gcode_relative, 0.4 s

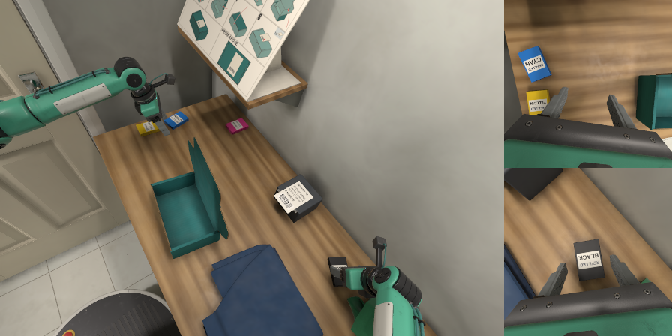R 741 -304 62, 25 32 -91, 80 -60 1, 76. L 576 424 137, 26 -16 -95, -40 -92 5, 70. Base. Camera 330 -204 803, 45 37 -81, 76 -64 13

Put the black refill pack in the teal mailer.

T1 G91 G1 X-0.7 Y-0.7 Z0.0 A-0.1 B-0.1 C0.1 S76.4
T2 G91 G1 X-0.7 Y-0.2 Z0.6
